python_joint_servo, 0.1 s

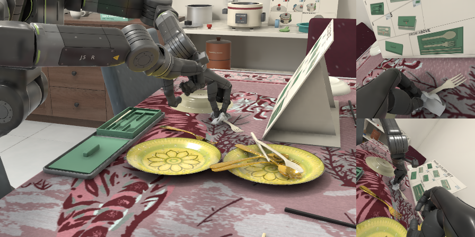R joints 74 80 -78 114 114 -31 -38, 460 -254 888, 21 27 -94, 58 74 34, 9, tips 18 30 106, 18 64 108, 7 44 74, -10 41 66, -22 39 60. L joints 85 14 -102 88 41 -80 115, 558 6 771, 7 -14 -99, -90 -44 0, 0, tips 16 -38 126, 24 -49 125, 6 -47 126, -10 -43 56, -22 -42 51. Torso joints 227. Base. Camera 479 -1302 1197, -3 95 -32, 100 3 -1
right.servo_j([1.284, 1.402, -1.358, 1.992, 1.986, -0.533, -0.660])
right.gripper.move(0.009)
right.move_thumb(0.018, 0.030, 0.106)
right.move_index(0.018, 0.064, 0.108)
right.move_middle(0.007, 0.044, 0.074)
right.move_ring(-0.010, 0.041, 0.066)
right.move_little(-0.022, 0.039, 0.060)
left.servo_j([1.491, 0.243, -1.773, 1.545, 0.713, -1.388, 2.009])
left.gripper.move(0.000)
left.move_thumb(0.016, -0.038, 0.126)
left.move_index(0.024, -0.049, 0.125)
left.move_middle(0.006, -0.047, 0.126)
left.move_ring(-0.010, -0.043, 0.056)
left.move_little(-0.022, -0.042, 0.051)
torso.move(0.227)
base.move(0.000, 0.000, 0.000)

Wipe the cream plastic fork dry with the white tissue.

right.servo_j([1.284, 1.401, -1.358, 1.991, 1.986, -0.533, -0.659])
right.gripper.move(0.008)
right.move_thumb(0.018, 0.030, 0.105)
right.move_middle(0.007, 0.044, 0.073)
right.move_little(-0.021, 0.039, 0.060)
left.servo_j([1.486, 0.280, -1.778, 1.587, 0.701, -1.391, 2.019])
left.move_thumb(0.016, -0.053, 0.121)
left.move_index(0.022, -0.044, 0.124)
left.move_middle(0.006, -0.042, 0.123)
left.move_little(-0.021, -0.041, 0.051)
